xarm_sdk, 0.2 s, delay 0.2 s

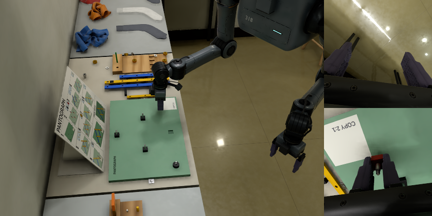R 350 -311 57, 0 0 -100, 65 76 0, 21. L 242 308 128, 0 0 -100, 0 100 0, 94. Base. Camera 1179 676 1220, -48 -56 -67, -76 65 0
right.set_servo_cartesian([350.1, -311.3, 57.5, -179.9, 0.1, 139.5])
right.set_gripper_position(188)
left.set_servo_cartesian([241.7, 308.2, 128.1, 180.0, -0.1, -180.0])
left.set_gripper_position(850)
base.move(0.0, 0.0, 0.0)

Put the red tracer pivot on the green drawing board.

right.set_servo_cartesian([384.8, -220.7, 57.5, -180.1, 0.3, 143.3])
right.set_gripper_position(0)
left.set_servo_cartesian([242.2, 308.2, 128.2, 180.0, 0.0, -180.0])
base.move(0.1, -0.2, 0.0)
